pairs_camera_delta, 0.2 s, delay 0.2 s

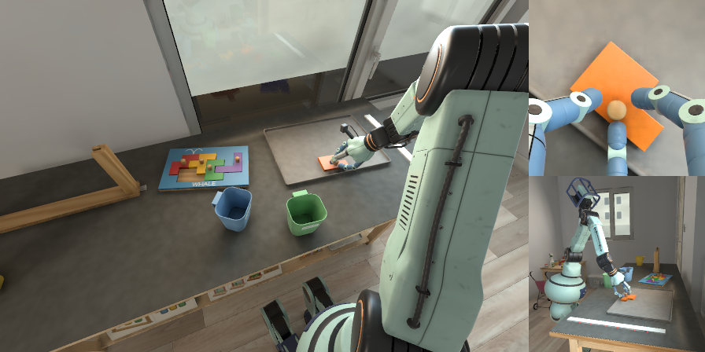R 275 -58 801, -39 29 87, 87 -18 45, 30, tips 0 -23 147, 20 11 147, -20 12 147. Base. Camera 636, 0 -62 -79

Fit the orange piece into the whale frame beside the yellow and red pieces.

position x=+1 y=+2 z=+2 grip=-11 thumb thumb_x=+0 thumb_y=+5 thumb_z=+0 index index_x=-4 index_y=-2 index_z=+0 middle middle_x=+5 middle_y=-3 middle_z=+0
